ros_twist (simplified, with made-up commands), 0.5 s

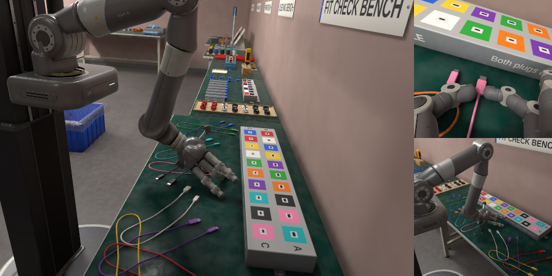R 557 96 766, 80 18 -58, 32 -94 15, 10, tips 0 -22 159, 30 104 173, 0 11 161, -30 115 165. Base. Camera 689 -799 1280, -20 90 -39, 97 24 6

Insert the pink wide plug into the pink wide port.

twist: {linear: {x: 0.057, y: -0.057, z: 0.130}, angular: {x: -0.63, y: -0.04, z: 0.49}}
gripper: {position: 0.000}
thumb: {thumb_x: 0.000, thumb_y: 0.004, thumb_z: -0.001}
index: {index_x: 0.000, index_y: -0.006, index_z: 0.005}
middle: {middle_x: 0.000, middle_y: -0.003, middle_z: 0.000}
ring: {ring_x: 0.000, ring_y: -0.022, ring_z: 0.013}
cmd_vel: {linear: {x: 0.000, y: 0.000}, angular: {z: 0.000}}
